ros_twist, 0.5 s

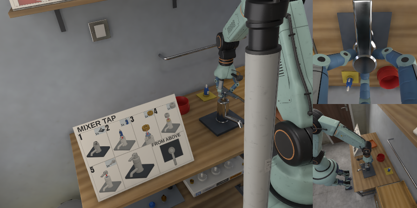R 447 -116 181, 0 0 -100, 47 88 0, 33, tips 0 -26 146, 22 12 146, -19 11 145. Base. Camera -293 495 777, 78 -28 -56, -41 -91 -11

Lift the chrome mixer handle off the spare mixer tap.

twist: {linear: {x: -0.005, y: 0.013, z: 0.021}, angular: {x: 0.00, y: 0.00, z: 0.00}}
gripper: {position: 0.018}
thumb: {thumb_x: 0.000, thumb_y: 0.000, thumb_z: 0.000}
index: {index_x: 0.000, index_y: 0.000, index_z: 0.000}
middle: {middle_x: -0.003, middle_y: -0.001, middle_z: 0.001}
cmd_vel: {linear: {x: 0.000, y: 0.000}, angular: {z: 0.000}}
